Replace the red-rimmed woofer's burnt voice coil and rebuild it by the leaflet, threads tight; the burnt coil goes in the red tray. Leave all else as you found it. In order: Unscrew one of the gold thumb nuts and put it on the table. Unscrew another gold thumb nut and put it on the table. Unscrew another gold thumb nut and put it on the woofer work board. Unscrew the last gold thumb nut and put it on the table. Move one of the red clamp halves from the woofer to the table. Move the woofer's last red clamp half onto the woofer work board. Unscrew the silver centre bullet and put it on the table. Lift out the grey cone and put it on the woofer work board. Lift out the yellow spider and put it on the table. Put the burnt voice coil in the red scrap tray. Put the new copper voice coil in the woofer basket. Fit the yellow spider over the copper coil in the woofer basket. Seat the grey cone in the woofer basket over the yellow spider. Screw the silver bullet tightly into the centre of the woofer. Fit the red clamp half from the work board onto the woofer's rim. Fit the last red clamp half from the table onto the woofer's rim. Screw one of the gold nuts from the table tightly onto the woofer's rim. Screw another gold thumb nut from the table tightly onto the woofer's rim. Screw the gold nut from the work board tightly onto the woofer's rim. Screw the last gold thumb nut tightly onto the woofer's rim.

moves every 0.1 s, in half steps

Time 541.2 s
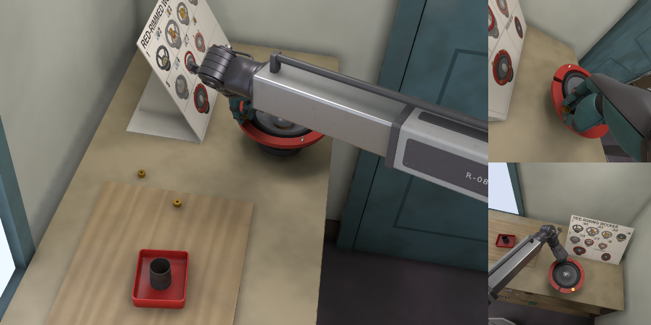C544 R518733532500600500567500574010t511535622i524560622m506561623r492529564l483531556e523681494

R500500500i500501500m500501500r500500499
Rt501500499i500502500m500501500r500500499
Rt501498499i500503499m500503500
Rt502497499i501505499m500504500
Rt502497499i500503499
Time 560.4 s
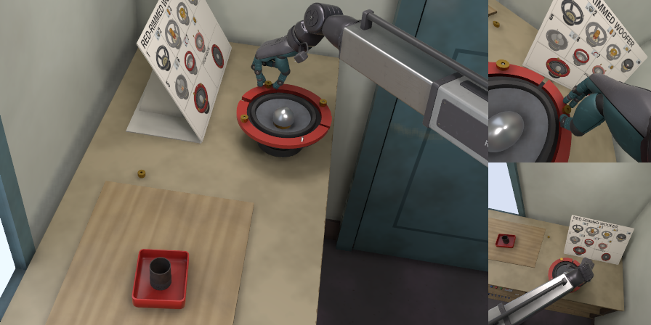C544 R533732565502600500406502533022t515529621i524566623m507566623r491532578l482532570e573679538

R498500504496388503500
R499500502496390503500
R499500502496426503500
R499498502497470501500
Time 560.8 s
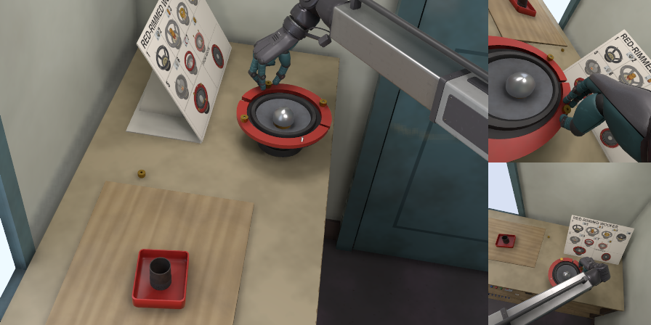C544 R533733566500600501408500462022t515529621i524566623m507566623r491532578l482532570e569680557

hold
R500500500498500499500
Ri499498500m500499500
Rt500503500i499494499m500496500
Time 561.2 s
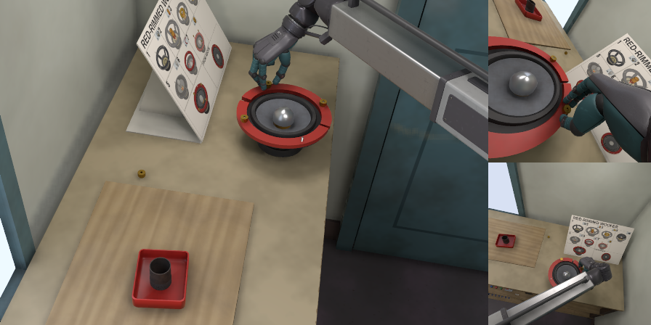C544 R533732566500600500409500459022t515529621i524566623m507566623r491532578l482532570e569680558

Rt500504500i500494499m500495500
Ri500495499m500495500
Rt500503500i500499500m500496500
Rt500503500i500503500
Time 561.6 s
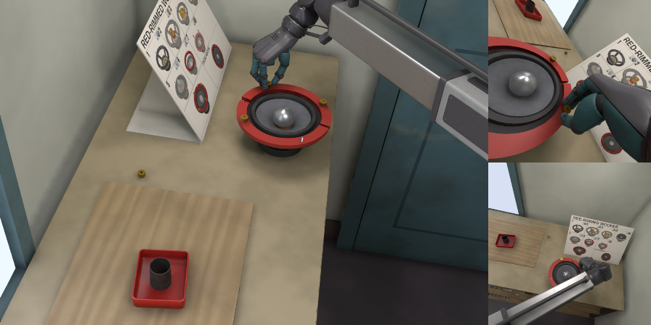C544 R533732566500600500409500459013t515533621i524561622m507561623r491532578l482532570e569680558

Rt500503501m499500500
Rt501505498i499498499m499496498r500499498
Rt501510496i499494499m499493497r500499496l501499496
R498500499t501507497i499495500m500494498
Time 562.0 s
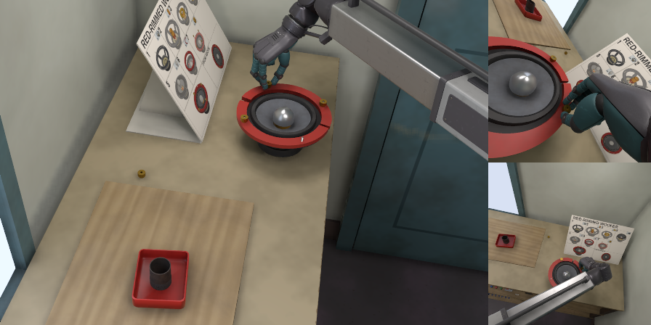C544 R533732566500600500409500459011t515535621i523562622m506560623r491531577l482532569e569680558

R498500499500502500500t501508497i500496500m500494498r500499496l502499496
R498500499500538500500t501510496i499495499m500494497r500499496l502500496
R499500497500582500500t501513495i499494499m500493497r500499496l501500496
R499500497501604498500t501514494m500493497r500499496l501499496
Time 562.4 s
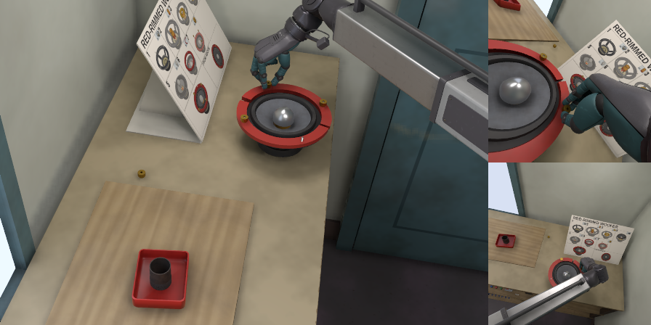C544 R533733566500600499401500487009t515535621i523560622m506559622r492530573l484531563e572680551

R499500497503612499500t502516493i499493498m500492496r500499496l500499496
R499500497504610500500t503518492i499492498m499491496r500499496l500500496
R499500497503610499500t503519492m499490495r500499496
R498498499503610499500m499490496r500499496
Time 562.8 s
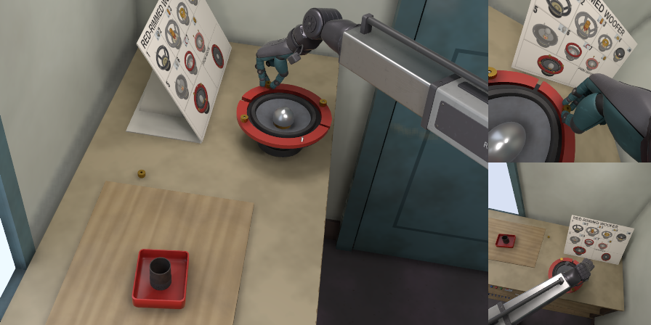C544 R533733565501600498424501565008t515536620i524560622m505559622r492529568l483531559e570680530

R498500499504608500500t502517493i498491498r500500496l500500498
R498500499504608500500
R497500501504608497500
R497500501502610496500t501516493i498492498m501491496r500500497l501500500
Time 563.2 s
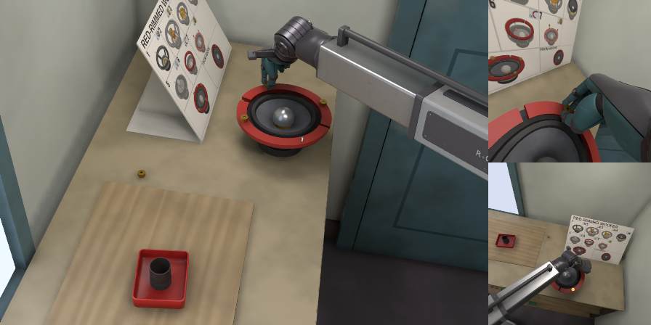C544 R533733565499600499494501600008t515536621i524559622m505558622r492529565l483531556e555680519

R497500501502612496500
R497500501502612496500t501515494i499493498m500493497
R497500501501610498500t501514494i499494498l500500501
R497500501501580498500t500506498i499497500m500497499r500500499
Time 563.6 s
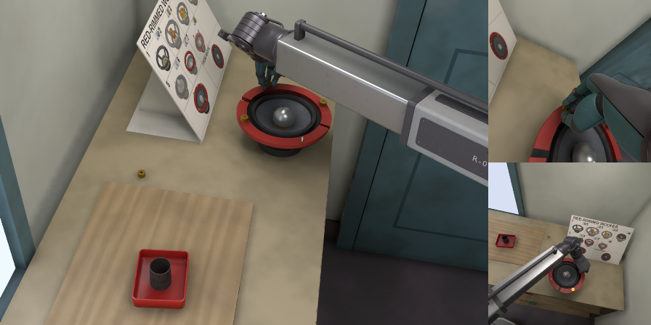C544 R533733565499600500562501578008t515536621i524559622m506559622r492528564l483531556e534680525

R499498502500534496500t501500500i499500500m501500500r500500501l500500501
Rt501499500i500501500m501500500r500500501l501500500
R498500499i500501500m500500499r499500500
Rt500500499i500501500m500501499r500500499
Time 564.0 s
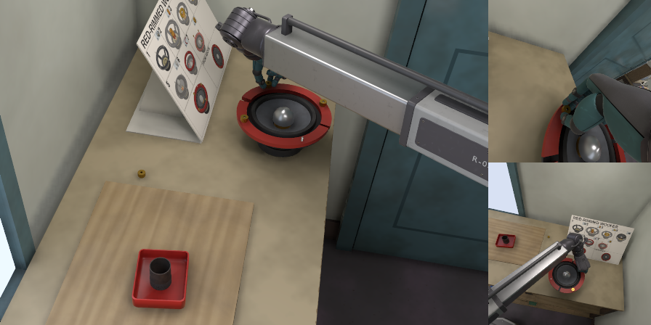C544 R533733565500600500580500560012t515533621i524561623m507560623r492528565l483531556e530680527

Rt500499499i500502500m500502499
Rt500495500i500506500m500506500r500500502l500500502
Rt500495501i500506500m500506500r500501505l499500508
Rt500497501i500504500r500501505l499500507
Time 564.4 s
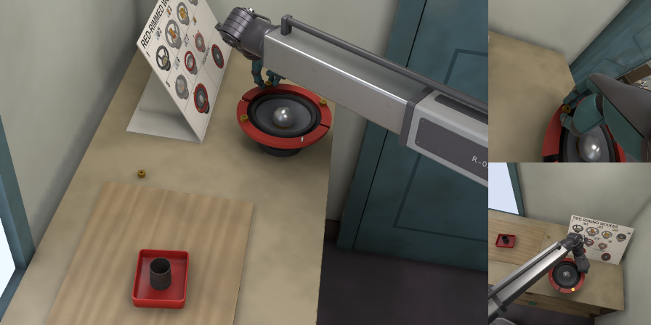C544 R533733565501600500580500560018t515531621i524565623m507564622r492528566l483531557e530681527

Rt500499501r500501504l499501510
R502500501499468502500i500499500r499502505
R502500501499422502500m500499500r499502505l500501506
R503498499500396500500r499502504
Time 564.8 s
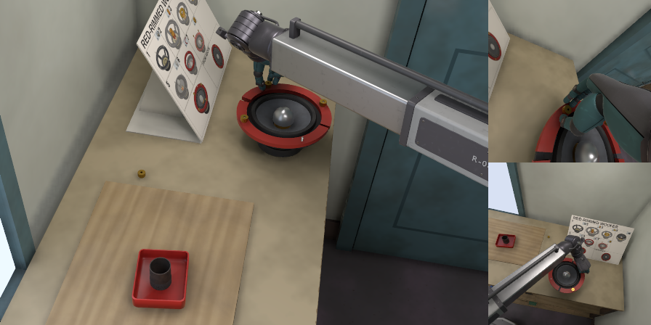C544 R533733565500600499560501580023t515529622i524567623m507567622r492531574l482531567e536680523

R501498498500390500500r500501503l500501502
R501498498499388502500l500501502
R503498499499388502500
R503498499499388502500r500500501
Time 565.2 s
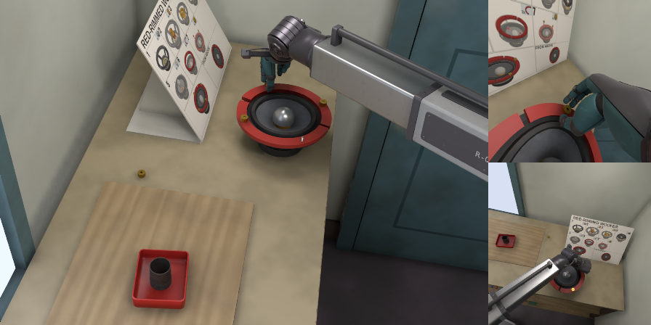C544 R533732565501600499492501600022t515529622i524566623m507566622r492532577l481532570e557679520

R502498501499390502500
R501500503498390504500l501500501
R501500503498388504500
R501500503498388504500
